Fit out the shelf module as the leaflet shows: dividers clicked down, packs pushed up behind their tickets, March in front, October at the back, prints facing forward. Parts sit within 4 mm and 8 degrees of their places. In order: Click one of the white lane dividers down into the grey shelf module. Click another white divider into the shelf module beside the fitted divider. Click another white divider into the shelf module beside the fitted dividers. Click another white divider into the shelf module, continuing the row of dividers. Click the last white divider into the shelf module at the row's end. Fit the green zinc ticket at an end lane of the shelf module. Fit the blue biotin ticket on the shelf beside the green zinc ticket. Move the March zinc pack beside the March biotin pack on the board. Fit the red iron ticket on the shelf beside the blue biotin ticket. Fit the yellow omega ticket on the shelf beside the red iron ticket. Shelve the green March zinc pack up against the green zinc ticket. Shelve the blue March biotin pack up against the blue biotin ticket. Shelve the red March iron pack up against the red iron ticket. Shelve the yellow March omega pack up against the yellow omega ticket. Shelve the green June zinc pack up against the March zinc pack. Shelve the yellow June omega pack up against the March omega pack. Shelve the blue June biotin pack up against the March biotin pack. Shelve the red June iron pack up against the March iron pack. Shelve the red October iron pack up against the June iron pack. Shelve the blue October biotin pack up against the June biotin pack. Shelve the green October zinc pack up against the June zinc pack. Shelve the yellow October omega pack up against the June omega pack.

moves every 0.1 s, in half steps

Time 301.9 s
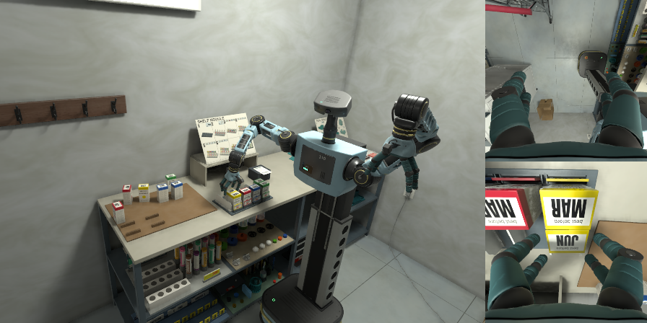C525 R496716630488598513425499434074t518456631i519546631m481540631r481460631e534633686 L620599453500600500439500579112t519566631i519434631m481434631r481566631e666581501

Ri500497500r500497500
hold
Rm500501500
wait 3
R503486501
R503464501
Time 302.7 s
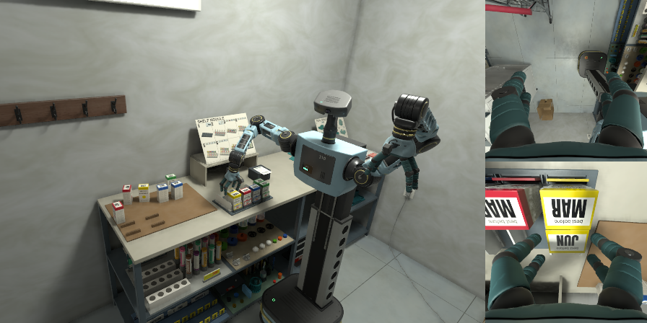C525 R496716630488598513425500434071t518456631i519543631m481542631r481457631e535632686 L620599453500600500439500579112t519566631i519434631m481434631r481566631e666581501

R499446512501514502500
R496438530501540502500e530494517
R489446553503570501500
R486466572503594501500
R482484583504610500500
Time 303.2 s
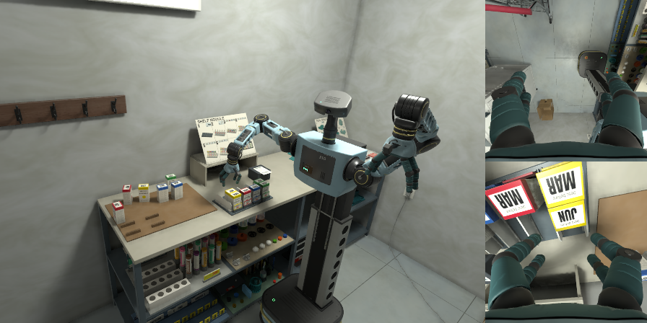C525 R494705637492598517408499460071t518456631i519543631m481542631r481457631e540631689 L620599453500600500439500579112t519566631i519434631m481434631r481566631e666581501

R481494590506616499500
R481498590506618499500
R482498591506618499500e511500506
R482498591506616499500e511502506
R483498589505612498500e509504505
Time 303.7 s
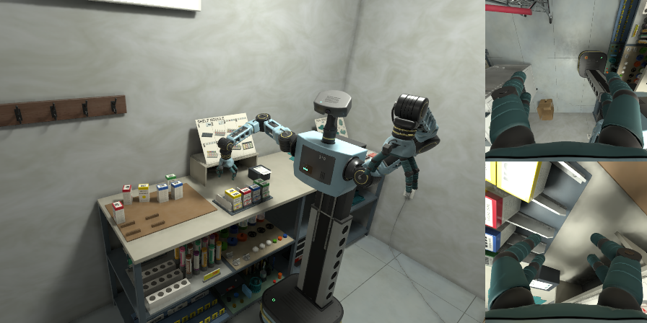C525 R490705655509597520409500541071t518456631i519543631m481542631r481457631e543630690 L620599453500600500439500579112t519566631i519434631m481434631r481566631e666581501

R485500579505600498500
R489500564504580498500
R493500543503554501500
R497498523503530501500
hold
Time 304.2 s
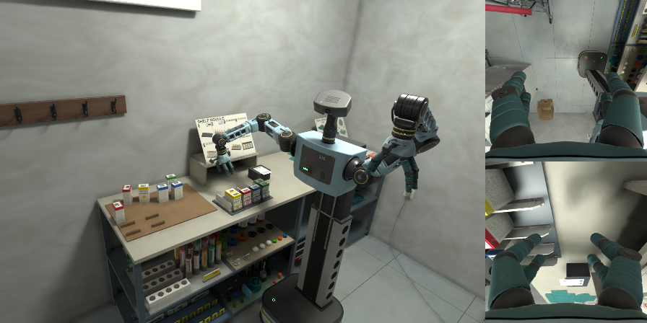C525 R488705667520597514443500582071t518456631i519543631m481542631r481457631e543630690 L620599453500600500439500579112t519566631i519434631m481434631r481566631e666581501

hold
hold
hold
B503500500
B510500500
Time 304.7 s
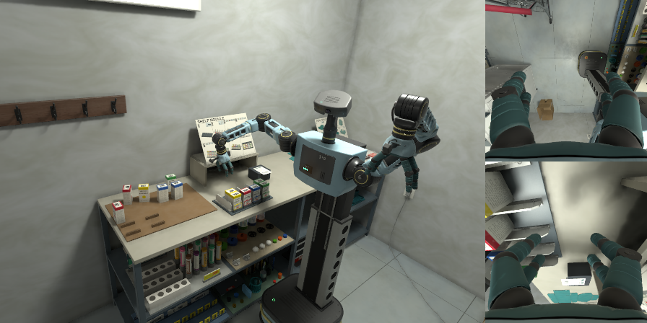C525 R487705667520597514444499583071t518456631i519543631m481542631r481457631e543630690 L620599453500600500439500579112t519566631i519434631m481434631r481566631e666581501

B521500500
B532500500
B542500500
B549500501
B555501501
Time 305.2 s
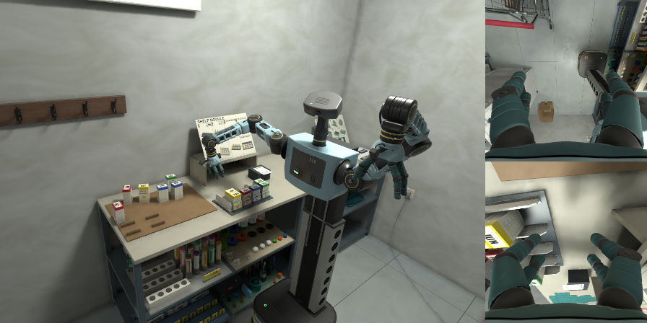C525 R471705655520597514444499583071t518456631i519543631m481542631r481457631e529630679 L603599440500600500439500579112t519566631i519434631m481434631r481566631e652581490

B558501500
B558500500
B556500500
B552500501
B546500500
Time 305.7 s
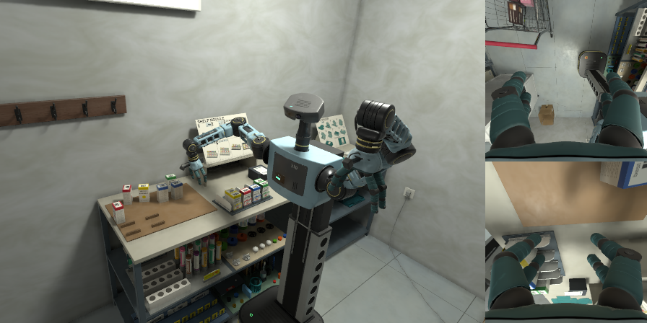C525 R448705636520597515444499583071t518456631i519543631m481542631r481457631e506630661 L580599422500600500439500579112t519566631i519434631m481434631r481566631e629581472

B537500500
B527500500
B516500501
hold
hold
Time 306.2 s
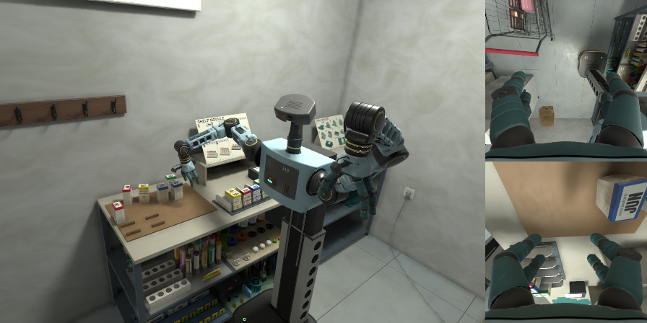C525 R440705630520597515444499583071t518456631i519543631m481542631r481457631e496630654 L573599416500600500439500579112t519566631i519434631m481434631r481566631e620581465

hold
hold
hold
hold
hold
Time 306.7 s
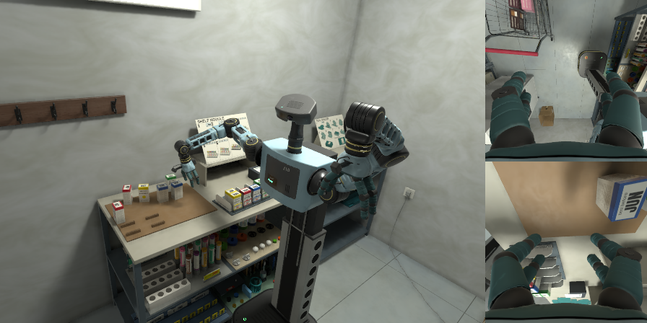C525 R440705630520597515444499583071t518456631i519543631m481542631r481457631e496630654 L573599416500600500439500579112t519566631i519434631m481434631r481566631e619581465

hold
hold
R495498504500514500500t500501500i500499500r500501500
R484500507502532499500
R469500514501558497500
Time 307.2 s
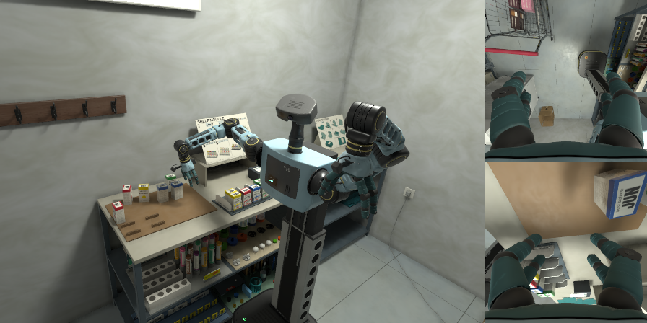C525 R439705631522597513452499588069t518457631i519543631m481542631r481458631e495630653 L573599416500600500439500579112t519566631i519434631m481434631r481566631e619581465

R457500521501580497500t500501500
R451498527500596496500
R448498530500604496500 L503500501
R446498531500606496500
R446498531501606497500
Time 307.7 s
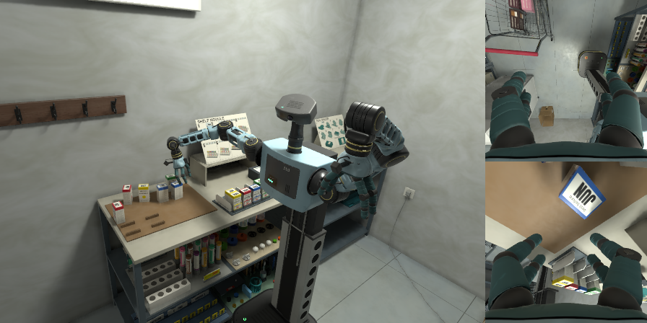C525 R428705636529596494518500598069t518458631i519542631m481542631r481458631e487633649 L573599416500600500439500579112t519566631i519434631m481434631r481566631e619581465

R448502530499604498500
R453508528499598498500
R463520521499578498500
R474528516500556500500
R486524508501530502500
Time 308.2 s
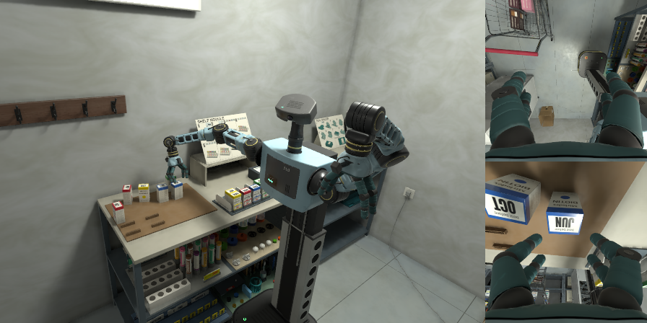C525 R420708641523595478569500572069t518458631i519542631m481542631r481458631e481636645 L573599416500600500439500579112t519566631i519434631m481434631r481566631e619581465

R495514504501514502500
hold
hold
hold
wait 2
R500512500
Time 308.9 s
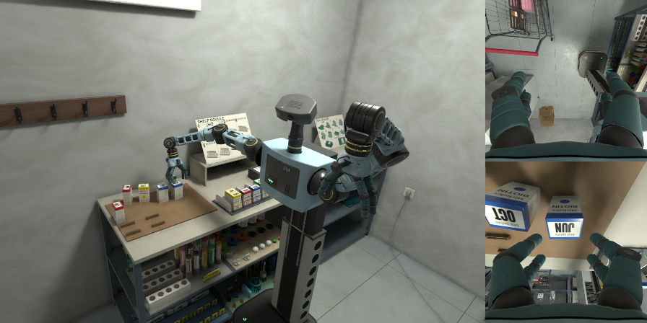C525 R419710641521595478572500569069t518458631i519542631m481542631r481458631e481637645 L573599416500600500439500579112t519566631i519434631m481434631r481566631e619581465

R499524498
R499536498
R499538498
R502528499
R503514501501502502500
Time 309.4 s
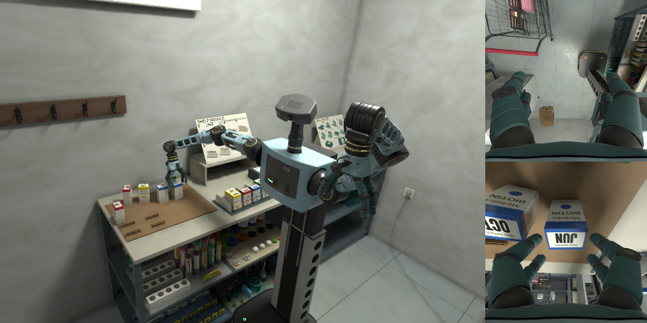C525 R419716641522595478572500569069t518458631i519542631m481542631r481458631e479639643 L573599416500600500439500579112t519566631i519434631m481434631r481566631e619581465

hold
hold
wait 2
R502498499
hold
hold
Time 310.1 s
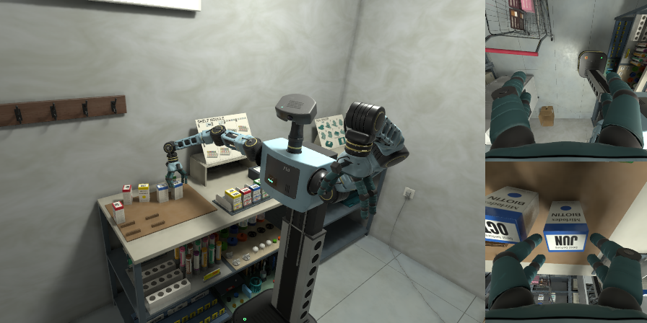C525 R419716641521595478572500569069t518458631i519542631m481542631r481458631e479639643 L573599416500600500439500579112t519566631i519434631m481434631r481566631e619581465

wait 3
R504496498
hold
hold
R503498501
hold
hold
Rt500512500i500488500m500488500r500512500
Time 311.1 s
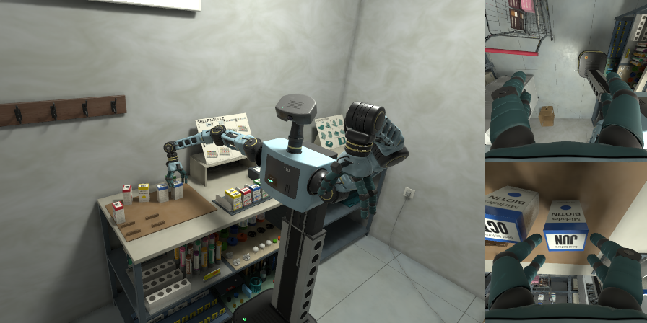C525 R419716641521595478572500569068t518458631i519542631m481542631r481458631e479638643 L573599416500600500439500579112t519566631i519434631m481434631r481566631e619581465

hold
Rt500512500i500488500m500488500r500512500
Rt500505500i500496500m500488500r500512500
Ri500494499m500496499r500504499
Rt500509498i500484497m500489497r500511497
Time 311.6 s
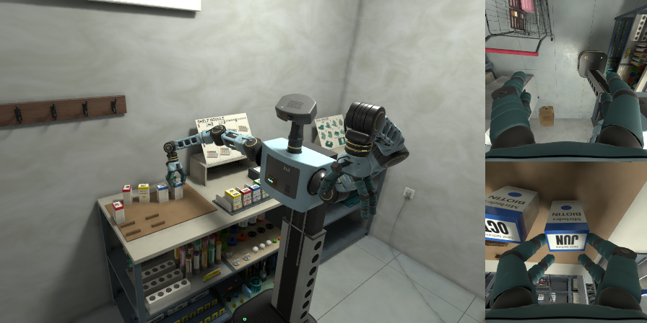C525 R419716641521595478572500569052t518467631i519535631m481527631r481474631e479638643 L573599416500600500439500579112t519566631i519434631m481434631r481566631e619581465

Rt500515496i500475494m500483495r500516495
Rt500516496i500474494m500483495r500517495
R502486499t500519496i500471493m500485496r500515496
R502468499t500518496m500492497r500508497
R502436499m500497499r500504499
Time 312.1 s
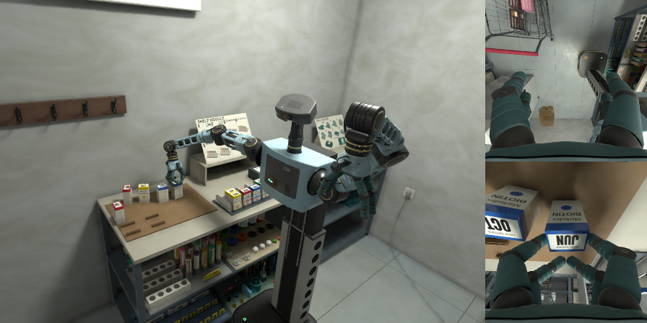C525 R419714641521595478573500569049t518469631i519534631m481508625r481492625e479638643 L573599416500600500439500579112t519566631i519434631m481434631r481566631e619581465

R504400500r500501500
R506368495500492500500
R510348489500478500500
R515360474500452500500
R522398455499420498500
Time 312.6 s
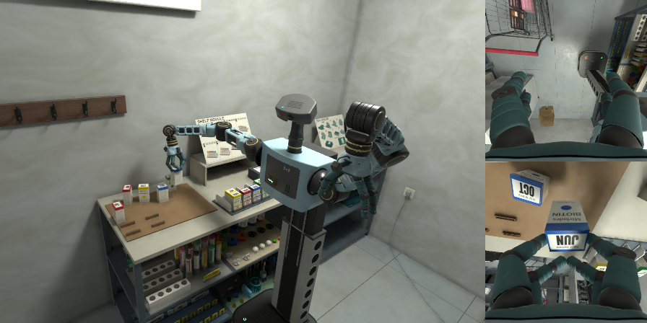C525 R420688638523596482561501579049t518469631i519534631m481508625r481493625e484633647 L573599417500600500439500579112t519566631i519434631m481434631r481566631e619581465

R526440440499394498500e489506494
R529472432499380498500e488508492
R530488430499376498500e490508493
R532496429499374498500
R534498430499376498500
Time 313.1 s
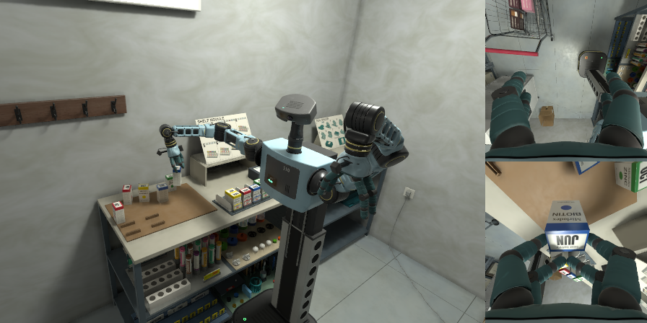C525 R425683625529595505482500598049t518469631i519534631m481508625r481493626e482634646 L573599416500600500439500579112t519566631i519434631m481434631r481566631e619581465

R534498430499376498500
R534498430499376498500
R534498430500376500500
R534498430500376500500
R535498432499376498500
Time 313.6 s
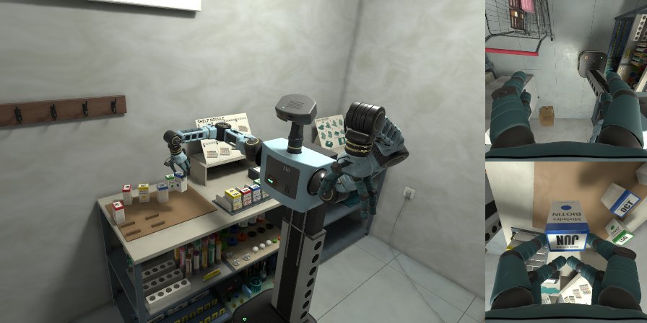C525 R431683611514595527412499548049t518469631i519534631m481508625r481493626e482634646 L573599416500600500439500579112t519566631i519434631m481434631r481566631e619581465

R536498433499376498500
R536498433499378498500
R536498433499378498500e508500507
R535500436499380498500e511500510
R532500444499392498500e510502507
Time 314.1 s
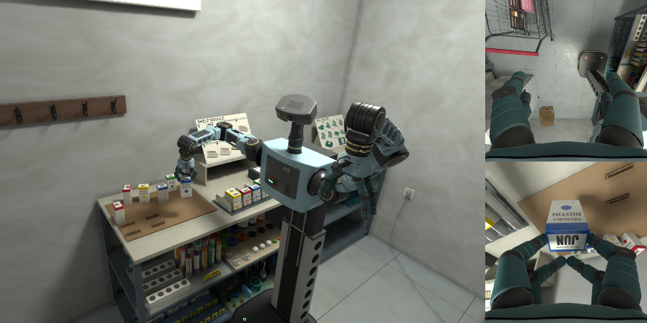C525 R438683598489595529407500464049t518469631i519534631m481508625r481493626e484633647 L573599416500600500439500579112t519566631i519434631m481434631r481566631e619581465

R526500455499412498500
R517500470500440500500
R511498484
hold
R502498499497496499500
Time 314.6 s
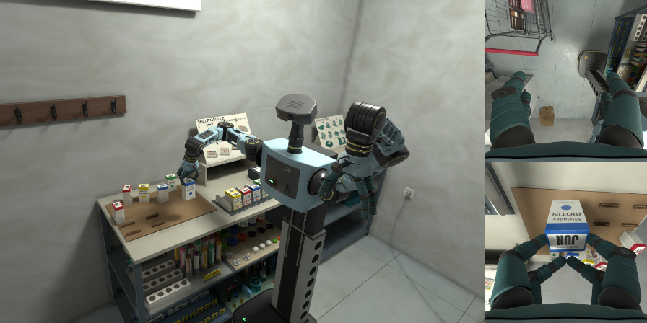C525 R440683593480595524424500435049t518469631i519534631m481508625r481493626e485633648 L573599416500600500439500579112t519566631i519434631m481434631r481566631e619581465

hold
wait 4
R503500501
hold
hold
B498500500
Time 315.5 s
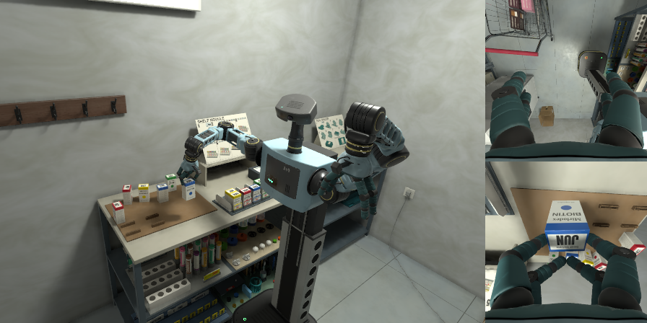C525 R440683593480595523424500435049t518469631i519534631m481508625r481493626e486633648 L573599416500600500439500579112t519566631i519434631m481434631r481566631e619581465

B491500500
B482500500
B472500500
B463500500
R507496506 B454499500
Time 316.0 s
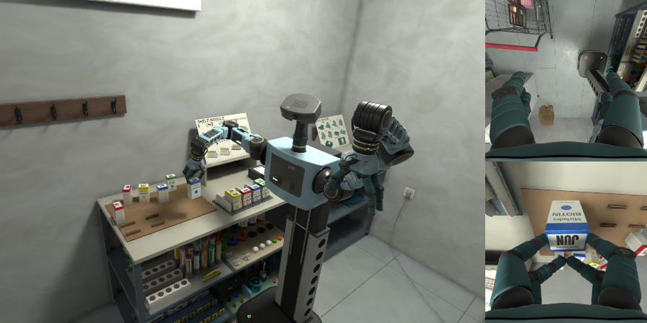C525 R448683599480595523424500435049t518469631i519534631m481508625r481493626e495633655 L581599423500600500439500579112t519566631i519434631m481434631r481566631e629581472

B446499500
B440499500
B436500500
B432500500
B429499500
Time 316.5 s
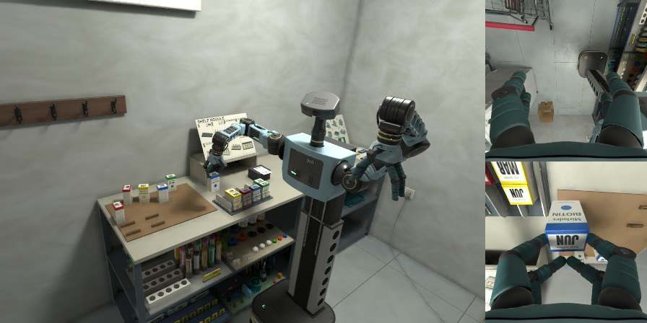C525 R473683619480595523424500435049t518469631i519534631m481508625r481493626e519633675 L606599442500600500439500579112t519566631i519434631m481434631r481566631e653581491

B428499499
B429499499
B431500500
B435499500
B440500500
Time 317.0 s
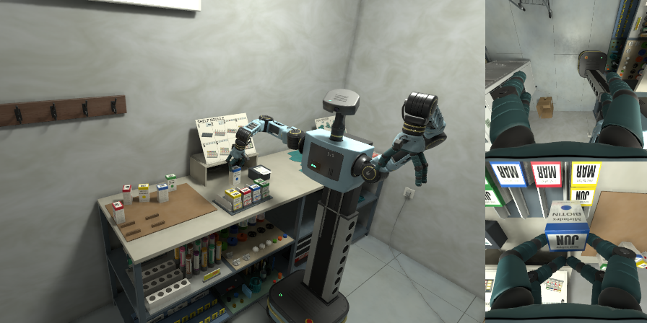C525 R502683642480595523424500435049t518469631i519534631m481508625r481493626e548633697 L635599465500600500439500579112t519566631i519434631m481434631r481566631e681581514

B446500500
B453500500
R499500498 B461499500
B469499500
B479500500
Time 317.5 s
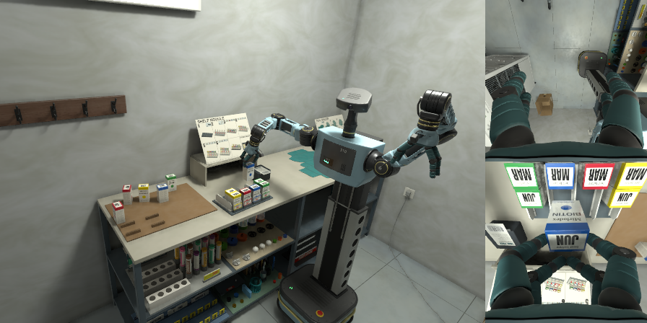C525 R521683657480595523424499435049t518469631i519534631m481508625r481493626e566633712 L654599480500600500439500579112t519566631i519434631m481434631r481566631e699581528

B489500500
hold
hold
hold
hold
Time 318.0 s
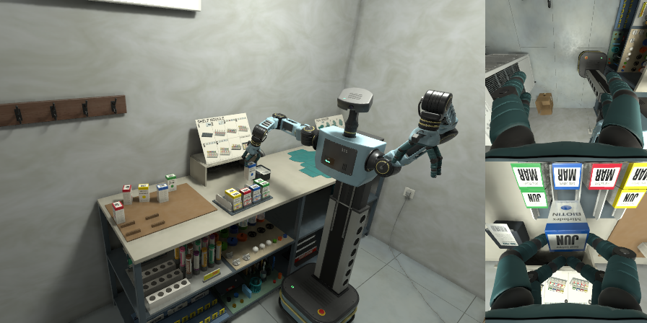C525 R522683657480595523424500435049t518469631i519534631m481508625r481493626e568633713 L655599481500600500439500579112t519566631i519434631m481434631r481566631e702581530

hold
R506500504
R508514499499500503500
R508528494500500504500
R508528494
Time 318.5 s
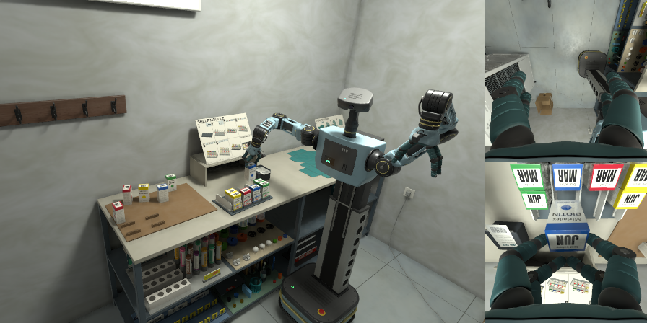C525 R523685658479595523424499435049t518469631i519534631m481508625r481493626e568633713 L655599481500600500439500579112t519566631i519434631m481434631r481566631e702581530

R507516497499500503500
hold
hold
hold
hold
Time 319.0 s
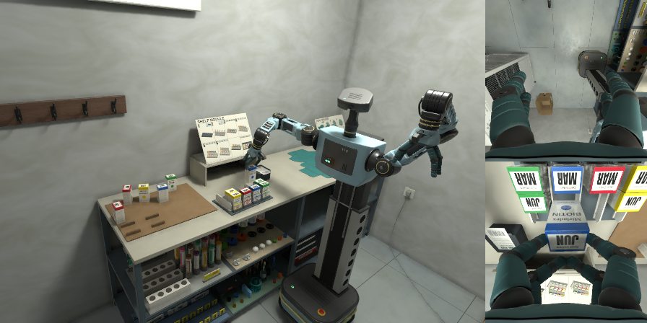C525 R524687657478595522424498435049t518469631i519534631m481508625r481493626e569633714 L655599481500600500439500579112t519566631i519434631m481434631r481566631e702581530

hold
hold
R500518500
R498542501
R498574501
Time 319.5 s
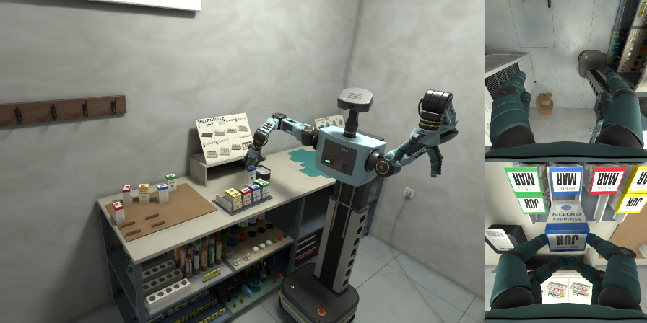C525 R523690657478595522424498435049t518469631i519534631m481508625r481493626e568633713 L655599481500600500439500579112t519566631i519434631m481434631r481566631e702581530

R498596501
R502600499
R505592498
R507572497
R509556496
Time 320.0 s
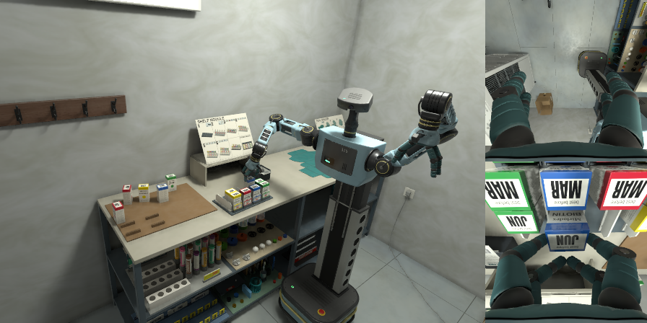C525 R523708656478595523424498435049t518469631i519534631m481508625r481493626e565635711 L655599481500600500439500579112t519566631i519434631m481434631r481566631e702581530

R510540493
R508530494 L503500501
R506524495
R504518498
hold
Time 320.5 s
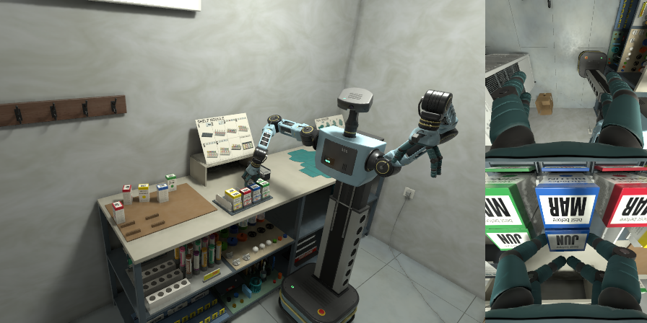C525 R524715655478595522424498435049t518469631i519534631m481508625r481493626e563637710 L655599481500600500439500579112t519566631i519434631m481434631r481566631e702581530

hold
R503500501
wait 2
Rt500513498i500478495
Rt500504500i500492499
Rt500499500i500501500m500501500r500499500
Rt500497500i500503500m500503501r500497501
Rt500495500i500505500m500505501r500494501
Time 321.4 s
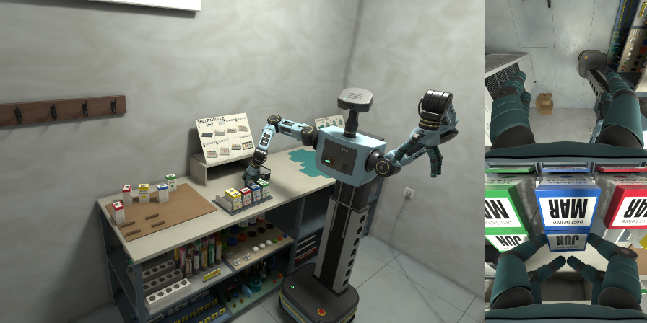C525 R524716655478595522424498435054t518467631i519537631m481509625r481492626e563637709 L655599481500600500439500579112t519566631i519434631m481434631r481566631e702581530

Rt500489500i500511500m500523505r500475505
Rt500491500m500525505r500474505
Rt500492500i500503500m500523504r500477504
Rt500497500i500496500m500514502r500486501
Ri500494500m500508501
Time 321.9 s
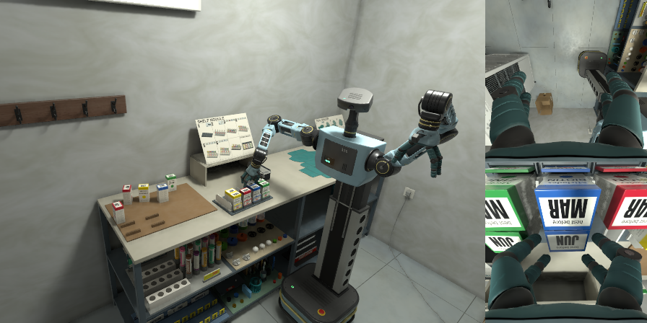C525 R524716655478595522424498435072t518456631i519544631m481535631r481465631e563637709 L655599481500600500439500579112t519566631i519434631m481434631r481566631e702581530

hold
R501490502t500501500r500498500
R501480502
R503472501
R503470501
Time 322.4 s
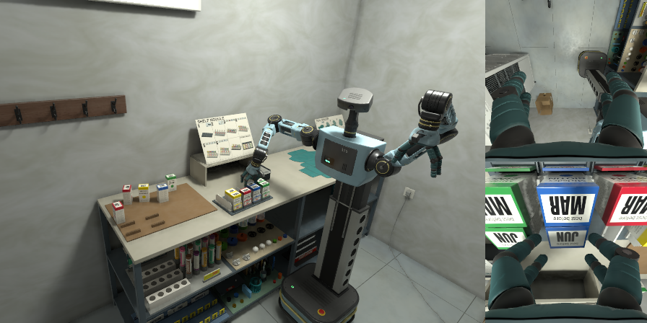C525 R524714655478595522424498435067t518457631i519540631m481538631r481461631e564636710 L655599481500600500439500579112t519566631i519434631m481434631r481566631e702581530

Rm500501500
Rt500501500
Rt500503500
Rt500504500
Rt500503500
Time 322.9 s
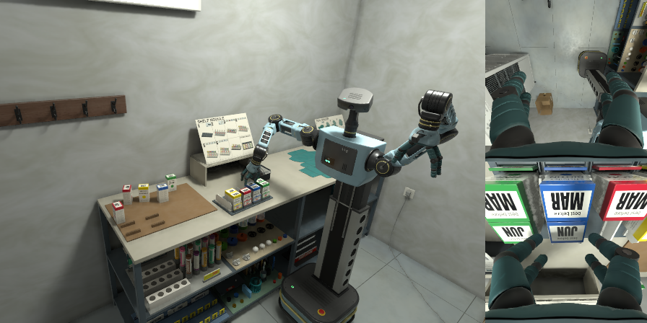C525 R524711655478595522424498435065t518459631i519540631m481539631r481461631e564636710 L655599481500600500439500579112t519566631i519434631m481434631r481566631e702581530

R503498501
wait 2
R501476502500506500500t500490500i500509500m500510500r500490500
R502458505500516500500
R505456515500548500500r500491500
R509470529500580500500
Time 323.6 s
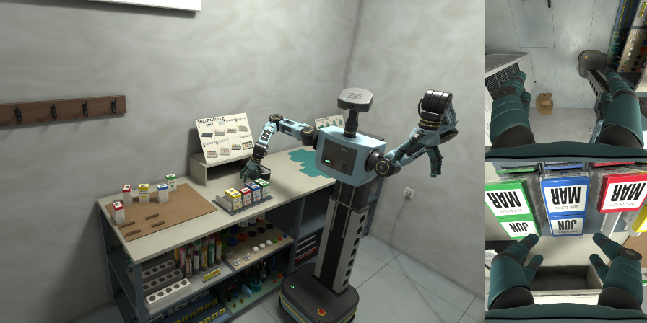C525 R524706656480595524419498442080t518452631i519547632m481547631r481453631e565635711 L655599481500600500439500579112t519566631i519434631m481434631r481566631e702581530

R510484537502606499500
R512492541501618497500
R513496543502622499500
R513498544502622499500
R513500544502622499500
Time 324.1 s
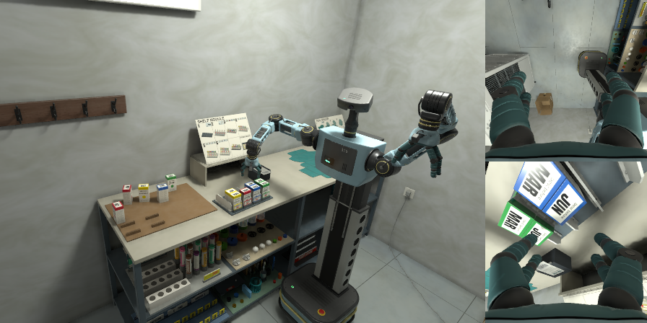C525 R527704664504595531402499518082t518451631i519549631m481549631r481451631e564635711 L655599481500600500439500579112t519566631i519434631m481434631r481566631e702581530

R513498544500622500500e518496516
R513498544500622500500e526496519
R514498546500622500500
R514500546500622500500
R514500546500622500500
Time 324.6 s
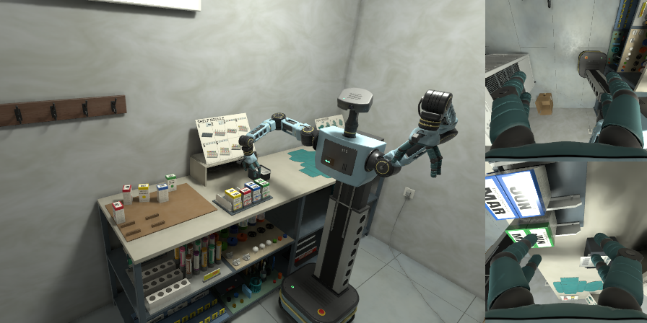C525 R530704673527595516450499587082t518451631i519549631m481549631r481451631e570633714 L655599481500600500439500579112t519566631i519434631m481434631r481566631e702581530

R514498546502620499500
R516498545502616499500e553484526
R513498538500598500500e553488525
R510498528500574500500
R507500516500544500500
